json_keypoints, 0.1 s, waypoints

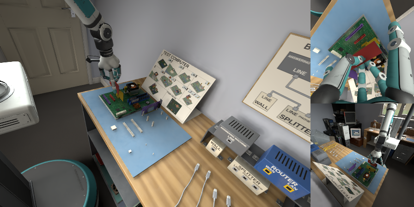R 512 79 152, 19 -2 -98, 98 -6 19, 0, tips 0 -5 144, 94 -30 143, 6 6 148, -6 7 147, -94 -31 144. Base. Camera 206 -556 581, 57 54 -62, 77 -62 17
{"arm": {"points": [489.3, 81.0, 269.4, 502.1, 79.4, 149.7, 521.7, 78.2, 153.5], "thumb": [0.0, -4.8, 144.4], "index": [94.1, -30.5, 143.4], "middle": [5.5, 6.5, 147.6], "ring": [-5.9, 6.6, 147.2], "little": [-93.6, -30.6, 143.6]}, "base": [0.0, 0.0, 0.000]}

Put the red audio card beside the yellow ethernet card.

{"arm": {"points": [487.3, 86.4, 244.9, 496.4, 86.8, 124.4, 523.6, 86.3, 129.7], "thumb": [0.0, 11.8, 132.4], "index": [94.0, -30.4, 143.5], "middle": [-7.5, -9.5, 133.0], "ring": [6.5, -8.9, 133.7], "little": [-93.4, -30.4, 143.8]}}
